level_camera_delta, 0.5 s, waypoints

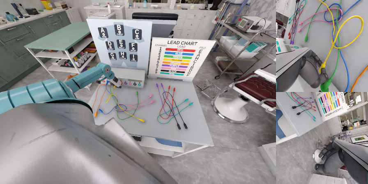R 504 423 -34, 42 91 -6, 14 0 99, 24, tips 15 27 124, 21 66 125, 4 66 125. L -194 569 543, -33 85 41, -89 -42 17, 2, tips 18 -34 106, 18 -57 108, 7 -45 62. Base. Head 43 50. Camera 602, 0 77 64, 100 0 0

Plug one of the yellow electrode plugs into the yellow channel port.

R500500500t500500500i500500500m500501500 L502497506500500500498t500493496i502509495m500500499 B500500500
